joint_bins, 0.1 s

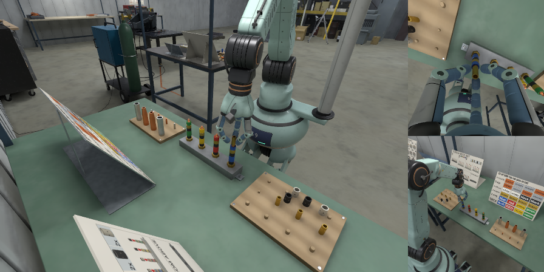R joints -15 10 112 -3 49 112, 401 106 141, 1 0 -100, -9 -100 0, 22, tips 0 -19 146, 16 9 147, -17 9 146. Torso joints 251. Base. Camera 833 404 496, -59 -58 -56, -71 70 2

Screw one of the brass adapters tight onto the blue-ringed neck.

128 128 128 129 128 85 38 128 128 128 128 128 128 128 128 128 128 128 128 128
